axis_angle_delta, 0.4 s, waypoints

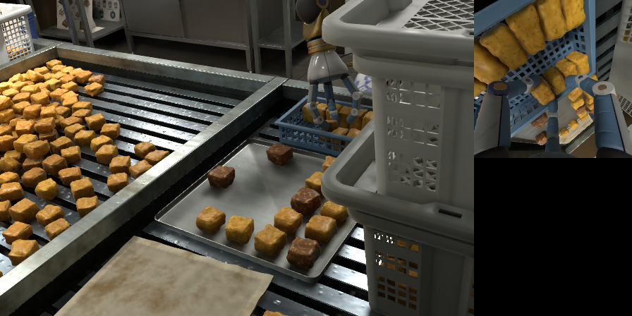R 444 -11 60, 30 37 -88, 76 46 45, 47, tips 0 -33 146, 26 15 145, -27 15 146. Base. Camera 1372 419 590, -68 -52 -51, -56 82 -10

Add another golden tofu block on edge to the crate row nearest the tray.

position: 0.0 0.1 -0.2; rotation: -0.87 0.49 0.00 0.5; gripper: 4.4; thumb: 0.0 0.2 0.0; index: 0.0 0.0 0.0; middle: 0.2 -0.2 -0.1
base: 0.0 0.0 0.0
